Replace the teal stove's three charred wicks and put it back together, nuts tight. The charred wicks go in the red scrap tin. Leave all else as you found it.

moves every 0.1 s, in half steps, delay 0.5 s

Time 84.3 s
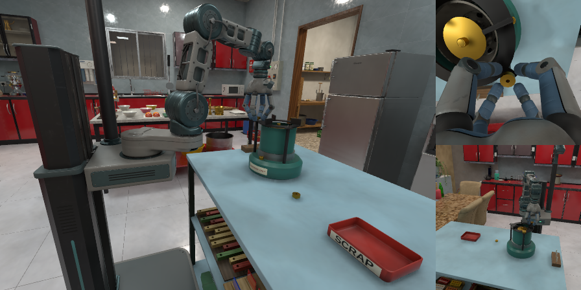C517 R540532477500600500427500568035t500472658i527500657m500527657r473500658e483455435

R500500500500614500500
R500498500500614500500
R500498500500616500500
R500500500500616500500
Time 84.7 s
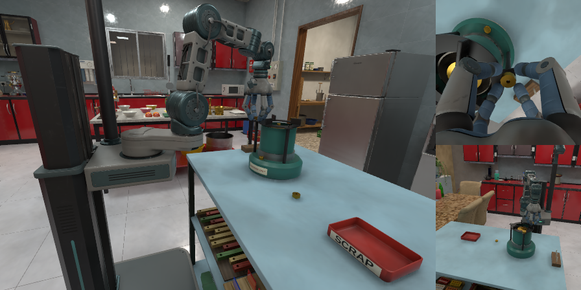C517 R540532477500600500500500600034t500473658i527500657m500527657r473500658e482454437

R500500500500614500500
R500500500500614500500
R500500500500616500500
R500500500500616500500e494500508
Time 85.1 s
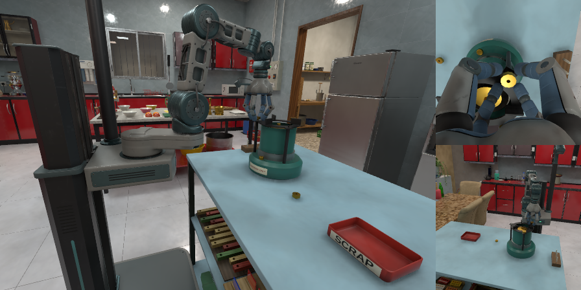C517 R540532477500600500573500568034t500473658i527500657m500527657r473500658e480454439

R500500500500614500500
R501500498500614500500
R500500500500616500500
R500500500501616498500
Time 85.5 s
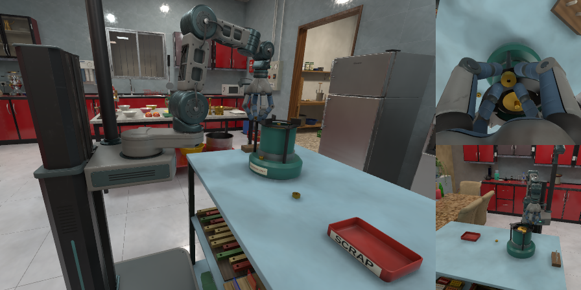C517 R540532477500600500600500492034t500473658i527500657m500527657r473500658e479453443

R498500499501614498500
R498500499500604500500
R499500502500592500500t500505500i495500500m500495500r505500500
R502502501500570500500
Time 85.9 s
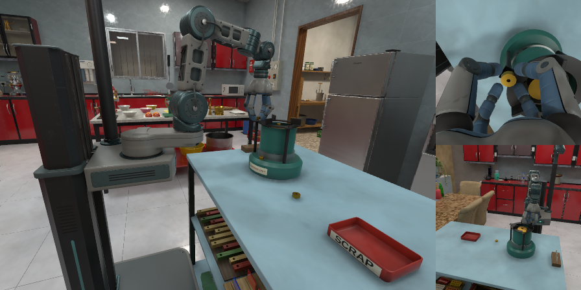C517 R541532477500600500562500421034t500473658i527500657m500527657r473500658e478453446

R500502500500546500500t500505500i495500500m500495500r505500500
R500502500500522500500t500505500i495500500m500495500r505500500
Rt500501500i495500500m500495500r505500500
Ri500500499m500499500r503500500
